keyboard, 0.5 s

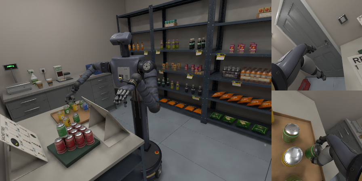R -766 618 1457, 0 100 0, -100 0 -8, 47, tips 15 16 124, 23 78 125, 6 78 125, -10 40 65, -21 39 59. L -124 366 792, -26 82 -51, 37 57 73, 96, tips 15 12 123, 21 -106 124, 4 -106 125, -13 -107 122, -28 -104 102. Base. Camera 694, -3 34 94, 100 9 0

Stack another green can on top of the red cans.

R> r42 x17 thumb 1 11 -3 index 0 -9 -2 middle -1 -8 -3 ring 0 0 -4 little 1 1 -3
